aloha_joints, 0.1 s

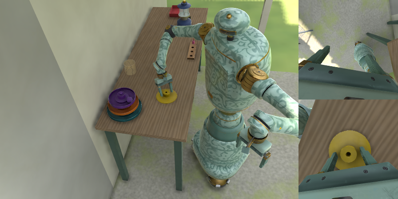R joints 67 61 -88 117 100 -72 -26, 372 -210 37, -5 34 -94, 99 16 0, 70. L joints -68 74 102 112 165 -158 93, 268 546 319, 0 0 -100, 29 -96 0, 110. Torso joints 326. Base. Camera 746 980 1246, -14 -69 -71, -95 30 -10
[-1.180, 1.295, 1.787, 1.954, 2.880, -2.751, 1.618, 1.00, 1.167, 1.072, -1.527, 2.046, 1.742, -1.250, -0.458, 0.64, 0.326, 0.000, 0.000, 0.000]

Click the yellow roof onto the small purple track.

[-1.181, 1.294, 1.788, 1.955, 2.881, -2.751, 1.618, 1.00, 1.154, 1.064, -1.529, 2.033, 1.729, -1.238, -0.469, 0.63, 0.326, 0.000, 0.000, 0.000]
